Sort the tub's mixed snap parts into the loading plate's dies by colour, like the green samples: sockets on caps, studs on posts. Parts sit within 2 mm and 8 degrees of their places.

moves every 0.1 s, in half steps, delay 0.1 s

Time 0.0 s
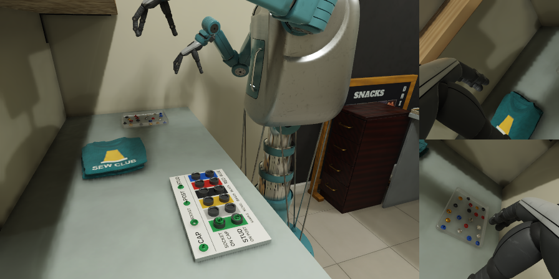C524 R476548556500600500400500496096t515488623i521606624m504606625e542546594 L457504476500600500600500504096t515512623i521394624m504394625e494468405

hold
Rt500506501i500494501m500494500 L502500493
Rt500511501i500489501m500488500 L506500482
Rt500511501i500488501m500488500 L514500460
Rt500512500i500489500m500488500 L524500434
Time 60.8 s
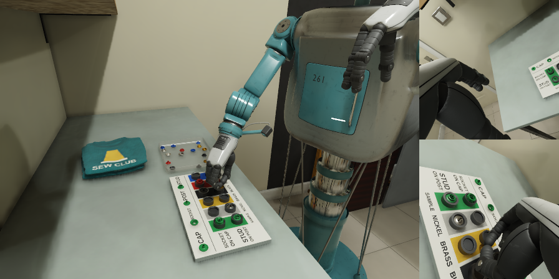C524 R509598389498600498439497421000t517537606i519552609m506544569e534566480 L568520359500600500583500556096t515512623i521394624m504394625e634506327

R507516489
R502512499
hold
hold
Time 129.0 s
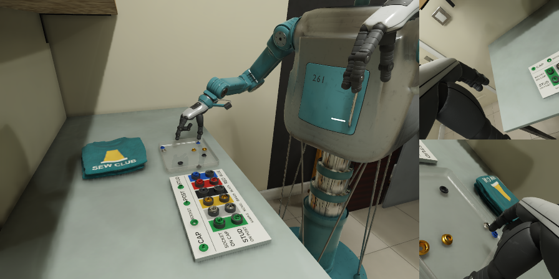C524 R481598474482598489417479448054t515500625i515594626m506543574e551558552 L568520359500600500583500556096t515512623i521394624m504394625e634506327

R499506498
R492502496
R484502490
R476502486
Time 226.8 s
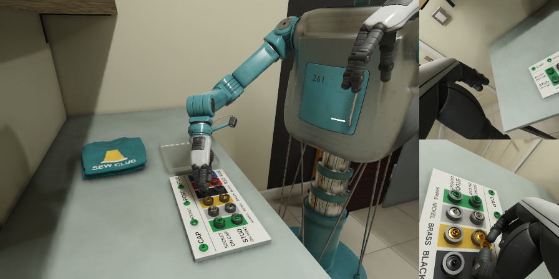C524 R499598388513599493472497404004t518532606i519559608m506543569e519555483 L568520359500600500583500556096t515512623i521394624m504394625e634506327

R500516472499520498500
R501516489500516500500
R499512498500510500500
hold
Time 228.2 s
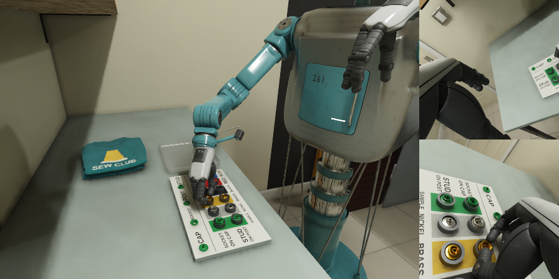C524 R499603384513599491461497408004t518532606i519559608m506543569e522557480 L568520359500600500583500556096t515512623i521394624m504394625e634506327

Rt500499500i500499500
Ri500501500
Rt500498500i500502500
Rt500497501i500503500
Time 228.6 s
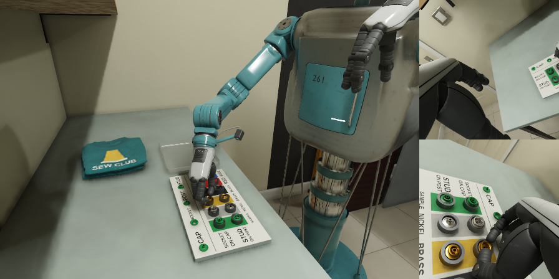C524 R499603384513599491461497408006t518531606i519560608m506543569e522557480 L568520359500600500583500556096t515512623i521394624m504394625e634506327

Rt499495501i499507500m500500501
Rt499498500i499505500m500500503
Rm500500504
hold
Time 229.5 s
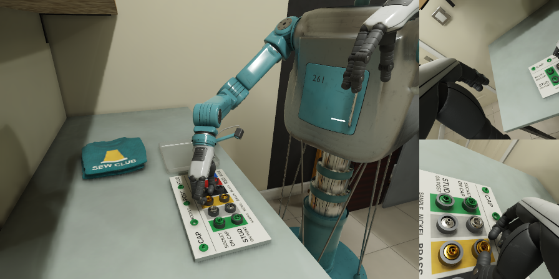C524 R499601385513599491461497408012t517528607i518566608m506543574e521556482 L568520359500600500583500556096t515512623i521394624m504394625e634506327

R494486582501490504500e478500582
R492492599501488504500
R492496606501488504500
R492498606501488504500
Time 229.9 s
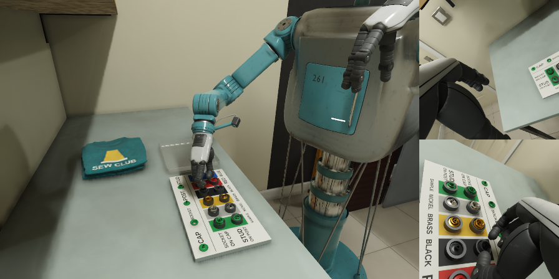C524 R498598403510599492468496405012t517528607i518566608m506543574e518557502 L568520359500600500583500556096t515512623i521394624m504394625e634506327

R492498606501488504500
R492498606502486503500
R491496607504486505500
R491496607502486506500
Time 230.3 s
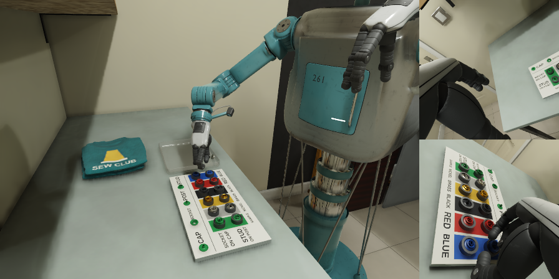C524 R496598425507600494477496403012t517528607i518566608m506543574e518552523 L568520359500600500583500556096t515512623i521394624m504394625e634506327

R493498600501486504500
R494498592501488504500
R494502576502488506500
R496510559504488505500
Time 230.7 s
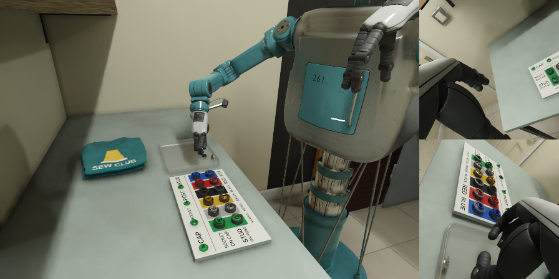C524 R494597446503600495486496401012t517528607i518566608m506543574e520544540 L568520359500600500583500556096t515512623i521394624m504394625e634506327

R498516540502488503500
R498516520501490504500
R499514506
R500506500501496502500
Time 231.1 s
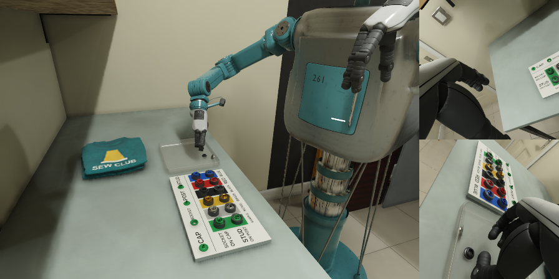C524 R494600453500600496494496400012t517528607i518566608m506543574e521542543 L568520359500600500583500556096t515512623i521394624m504394625e634506327

R500502500500498500500
hold
R500500500
R502504499t500502500i500499500
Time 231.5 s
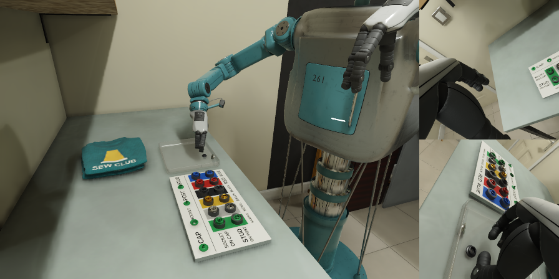C524 R494601453500600496495496400012t517528607i518566608m506543574e521542543 L568520359500600500583500556096t515512623i521394624m504394625e634506327

R507512499
R508522501t500501500
R508532501
R507534502
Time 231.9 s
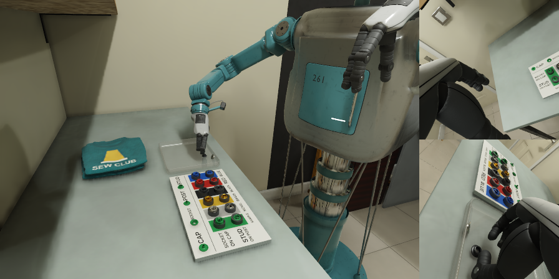C524 R495605453500600496495496400010t517529607i518565608m506543574e522543543 L568520359500600500583500556096t515512623i521394624m504394625e634506327

R503524500
R500512500
hold
Ri500500499
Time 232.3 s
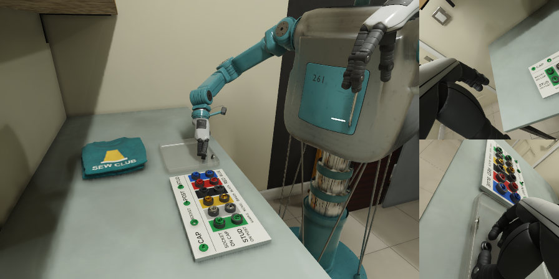C524 R496608453500600496495496400010t517529606i518565608m506543574e523545542 L568520359500600500583500556096t515512623i521394624m504394625e634506327

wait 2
Rt500504500i500495500
hold
Rt500504500i500495500
Ri500495500
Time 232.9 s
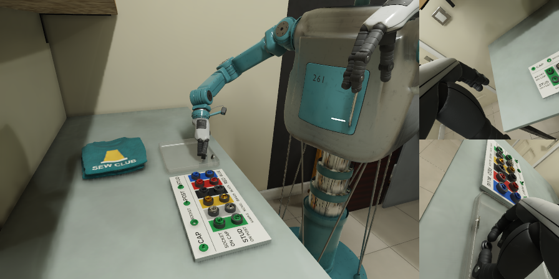C524 R496608453500600496495496400006t517531606i518561608m506543574e523545542 L568520359500600500583500556096t515512623i521394624m504394625e634506327

Rt500503500i500495500
Rt500499500i500499500
Rt500501499i500499499m500500499
Rm500500497
R500496500t500502499i500497499
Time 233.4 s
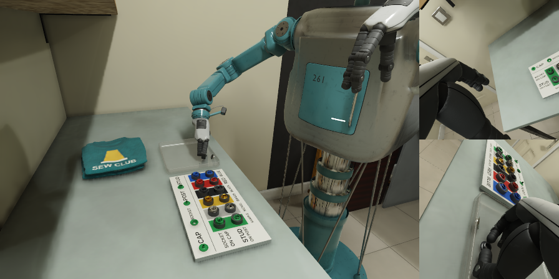C524 R496608453500600496495496400005t517532606i518559608m506543572e523545542 L568520359500600500583500556096t515512623i521394624m504394625e634506327

R500484500m500500497
R502468486500502500500
R507454464500506500500
R513458433500510500500
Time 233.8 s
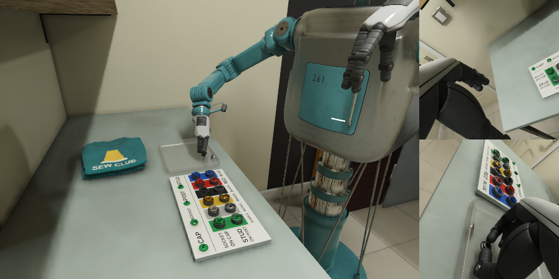C524 R496602450500600496494496400004t517532606i518559608m506543570e521544541 L568520359500600500583500556096t515512623i521394624m504394625e634506327

R517476409500512500500m500501499
R520490394500514500500
R521496391500514500500
R521498391500516500500
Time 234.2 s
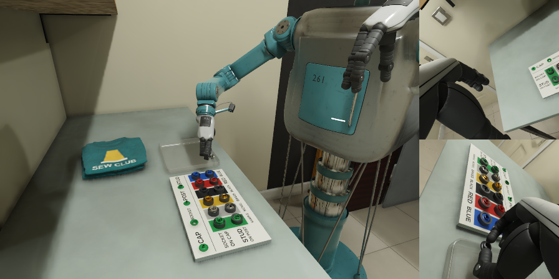C524 R500599429499600497484497401005t517532606i518559608m506544569e519553524 L568520359500600500583500556096t515512623i521394624m504394625e634506327

R521496391500516500500
R522496396500516500500
R519498403500516500500
R516502418498516501500
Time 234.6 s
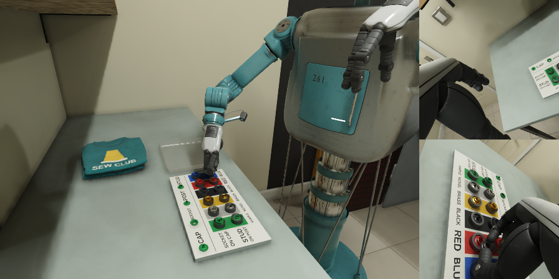C524 R504598407500600497472497404005t517532606i518559608m506544569e521560503 L568520359500600500583500556096t515512623i521394624m504394625e634506327

R511508437498514501500
R509514460498512501500
R505516481500512500500
R502514496500510500500
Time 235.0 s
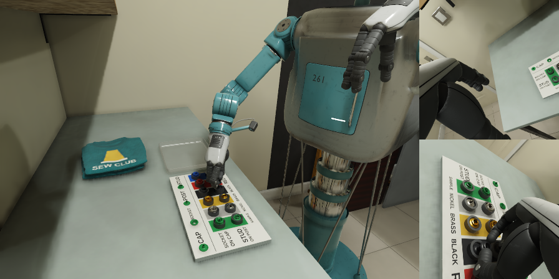C524 R506601397499600497463497407005t517532606i518559608m506544569e524562493 L568520359500600500583500556096t515512623i521394624m504394625e634506327

R500506500
hold
hold
hold
R499506498
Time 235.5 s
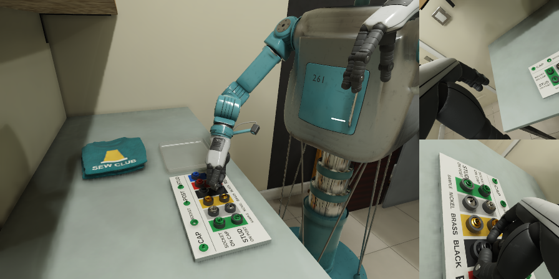C524 R506601397499600497461497408005t517532606i518559608m506544569e525563493 L568520359500600500583500556096t515512623i521394624m504394625e634506327

R499510498
R500510500
R500508500
hold
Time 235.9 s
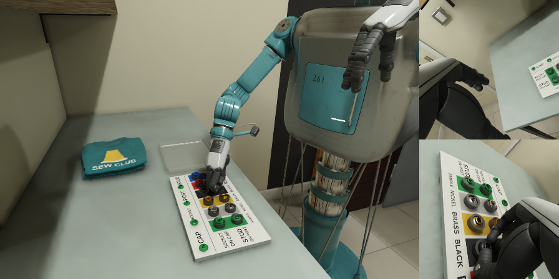C524 R506603397499600497461497408005t517532606i518559608m506544569e525563493 L568520359500600500583500556096t515512623i521394624m504394625e634506327

hold
hold
Rt500501500i500498499
Rt500499500i500499500
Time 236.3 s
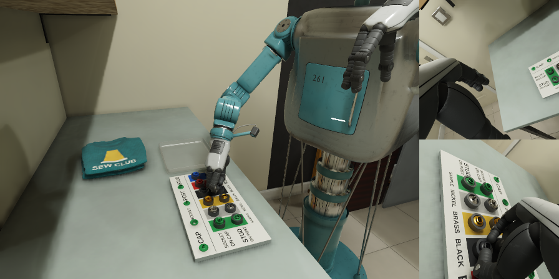C524 R506603397499600497461497408005t518532607i518559608m506544569e525563493 L568520359500600500583500556096t515512623i521394624m504394625e634506327

Ri500501500
Rt500498500i500502500
Rt500497500i500503500
Rt500496501i500504500
